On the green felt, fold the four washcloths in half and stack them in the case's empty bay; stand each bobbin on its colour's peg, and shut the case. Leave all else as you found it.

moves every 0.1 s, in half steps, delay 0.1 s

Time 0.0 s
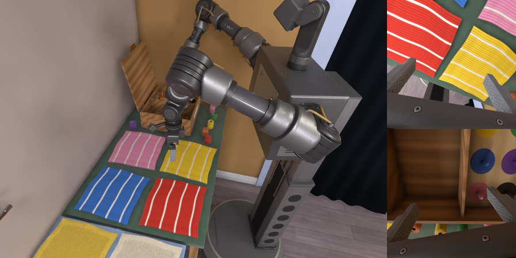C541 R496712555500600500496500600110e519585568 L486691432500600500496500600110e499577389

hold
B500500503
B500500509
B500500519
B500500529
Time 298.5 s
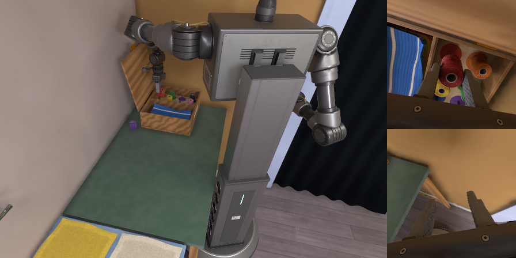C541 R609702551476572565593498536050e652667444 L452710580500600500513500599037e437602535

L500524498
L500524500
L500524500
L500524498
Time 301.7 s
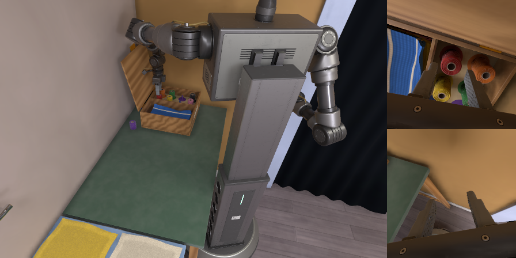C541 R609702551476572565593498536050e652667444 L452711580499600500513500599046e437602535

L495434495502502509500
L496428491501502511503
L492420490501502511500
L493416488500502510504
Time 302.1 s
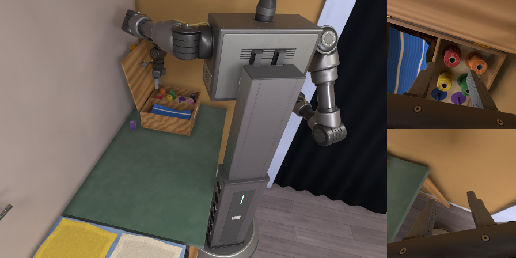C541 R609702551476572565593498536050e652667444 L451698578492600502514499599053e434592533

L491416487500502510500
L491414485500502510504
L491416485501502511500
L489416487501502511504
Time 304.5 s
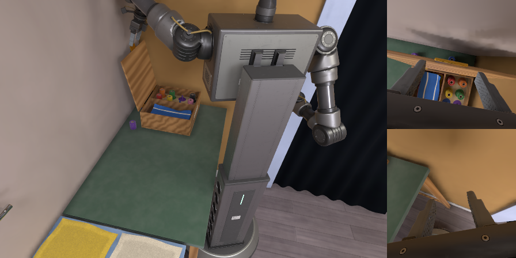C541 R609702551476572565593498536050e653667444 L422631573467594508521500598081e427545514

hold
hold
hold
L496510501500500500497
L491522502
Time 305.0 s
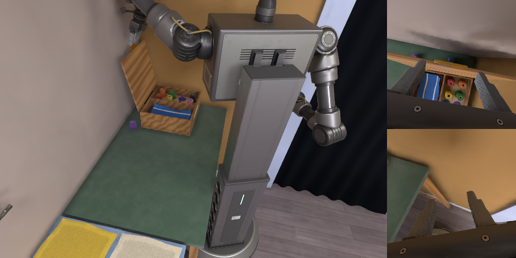C541 R609702551476572565593498536050e653667444 L422632573466594508521500598081e427545514

L487532501
L487534503500500500497
L489530501
L491524502
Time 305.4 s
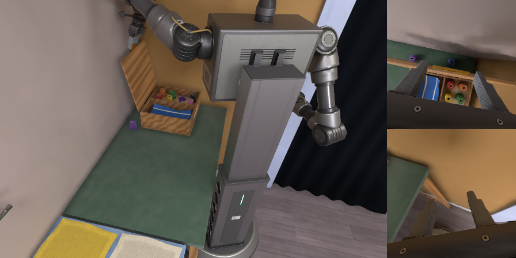C541 R609702551476572565593498536050e653667444 L419637573467594507521500598075e426548515

L494516500
L496512501
L498508500
L498504500500500500497
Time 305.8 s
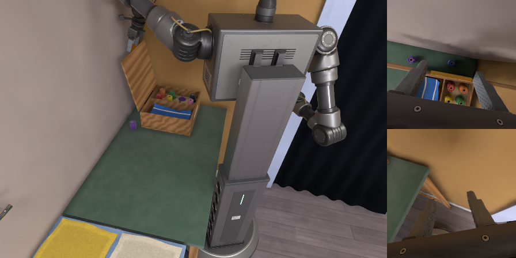C541 R609702551476572565593498536050e653667444 L418640574466594508521500598075e426550516

hold
L500500500
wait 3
L500500500500500500496
hold
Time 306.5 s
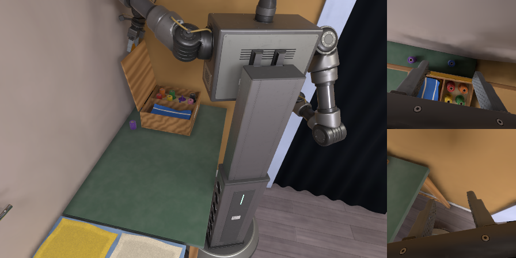C541 R609702551476572565593498536050e653667444 L418641574466594508521500598071e425551516

L500500500500500500496
L500500500500500500496
hold
L500500498500500500496
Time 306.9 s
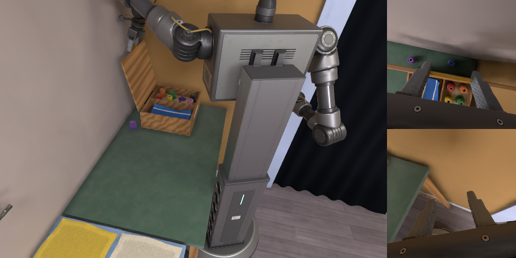C541 R609702551476572565593498536050e653667444 L418641574466594508521500598064e425551516

hold
L500500500500500500496
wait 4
L511496499
L522494495
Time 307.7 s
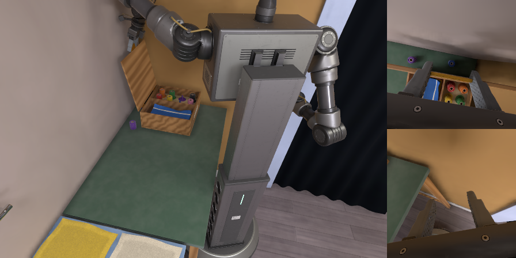C541 R609702551476572565593498536050e653667444 L418641574466594508521500598060e425551516

L534492494499500498500
L541492492499500496500
L548492491
L550492490499502496500
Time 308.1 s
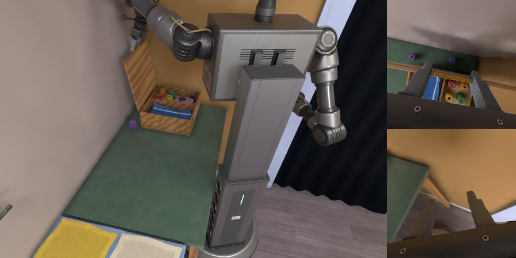C541 R609702551476572565593498536050e653667444 L424640572467594507521500598060e427549517

L554494489
L559496488499500496500
L561498486499500496500e518486511
L564500485
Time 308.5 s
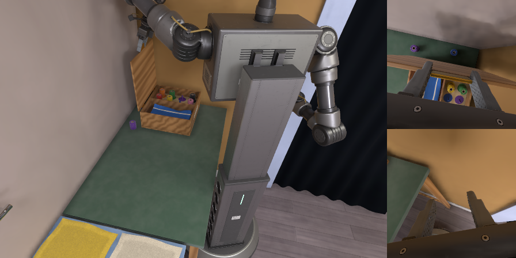C541 R609702551476572565593498536050e653667444 L435639570469595507521500598060e430547519

L564502485499500496500
L565504485500500494500
L562506484
L559508486
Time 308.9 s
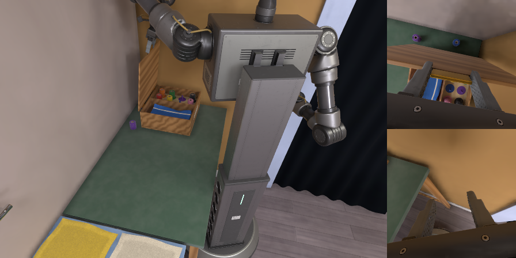C541 R609702551476572565593498536050e653667444 L447640568471596506521500598060e434546522

L555508485499500496500
L553510486
L547510487
L542510488501502496500
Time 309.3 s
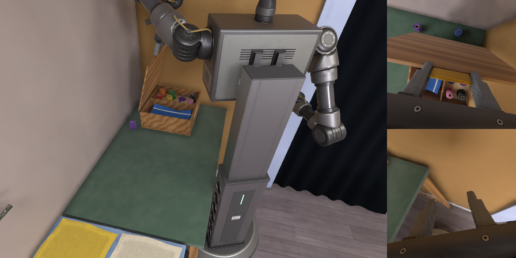C541 R609702551476572565593498536050e653667444 L457642566473596506521500598060e438546526

L536508488
L530508489
L516502492500500498500
hold
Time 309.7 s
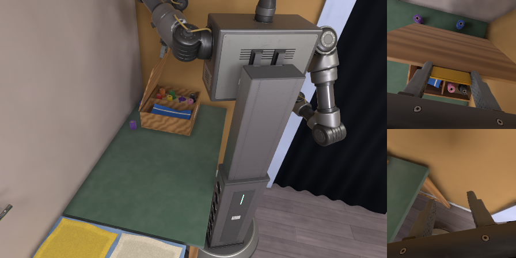C541 R609702551476572565593498536050e653667444 L464644564474596505521500598060e440547529

hold
L499496496
hold
L505500495
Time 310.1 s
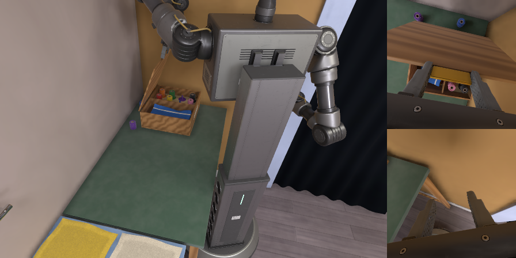C541 R609702551476572565593498536050e653667444 L464644564474597505521500598060e440547528

L517506496500498498500
L528512495e519502515
L536516495
L543520494500500498500
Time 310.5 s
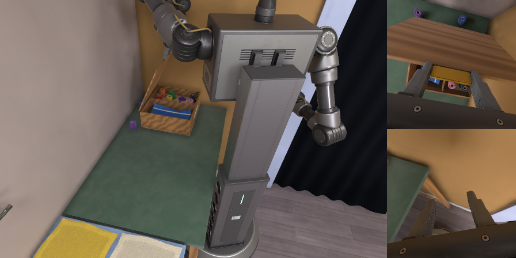C541 R609702551476572565593498536050e653667444 L469646563475597505520500598060e443548531

L548524491499500496500
L549528492
L554534491499500496500
L558538490499500496500
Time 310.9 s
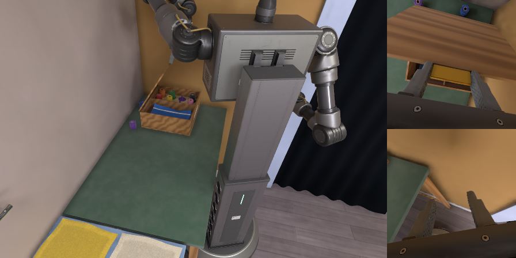C541 R609702551476572565593498536050e653667444 L478651561476597505520500598060e449551536

L558544490500500494500
L558548490
L558550490500500494500
L556554491
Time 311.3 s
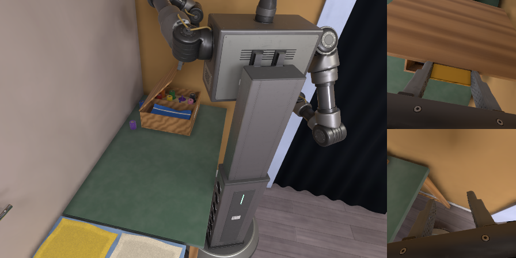C541 R609702551476572565593498536050e653667444 L490660559479598504520500598060e456558543

L553558493500500494500e540542530
L549560492
L545560493499500496500
L541562494500500494500
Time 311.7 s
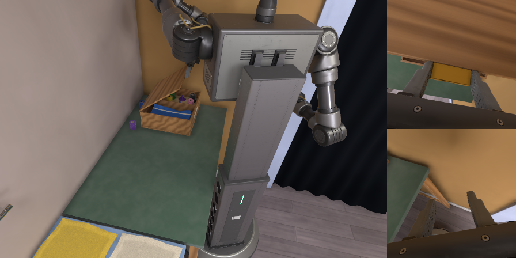C541 R609702551476572565593498536050e653667444 L500671557481598504520500598060e465566549

L536562495
L532558496499500496500
L528556497499500496500
L523552498
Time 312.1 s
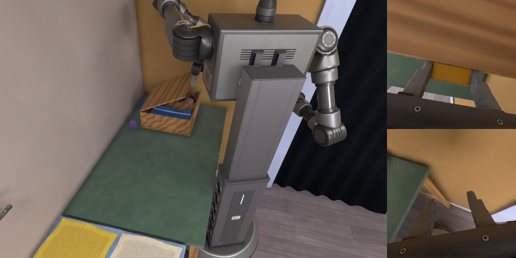C541 R609702551476572565593498536050e653667444 L507682556484599503520500598060e470576553

L519548499499500496500
L515542499
L513538499
L508526500500500498500
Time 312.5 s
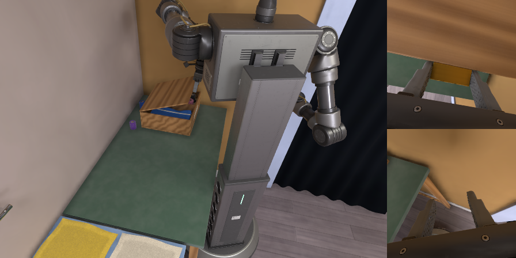C541 R609702551476572565593498536050e653667444 L511690555486599503520500598060e473584554

L502514500
hold
hold
L502506500
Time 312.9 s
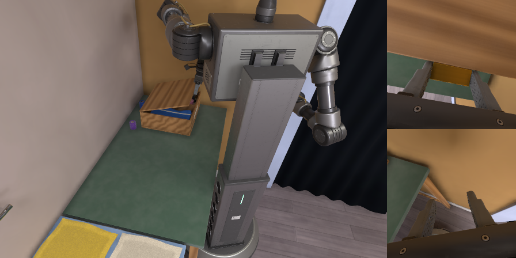C541 R609702551476572565593498536050e653667444 L511692555486599503520500598060e473586554

L506516500
L509524498500500498500
L509526498
L511530499499500496500
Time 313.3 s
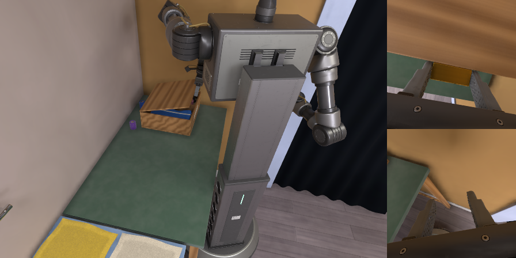C541 R609702551476572565593498536050e653667444 L513696555487599503520500598060e475589554

L511534499
L511538499
L511540499501500496500e511530499
L509542498e507532498
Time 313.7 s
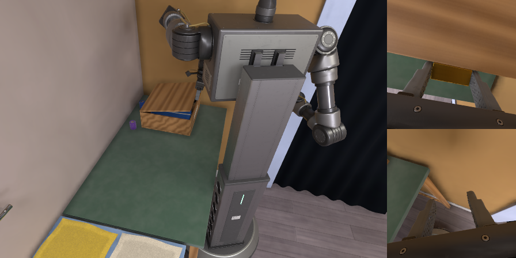C541 R609702551476572565593498536050e653667444 L515703554488599502520500598060e476595554

L508542500499500496500e498544493
L506540500e492554490
L506536500501500496500
L504534499
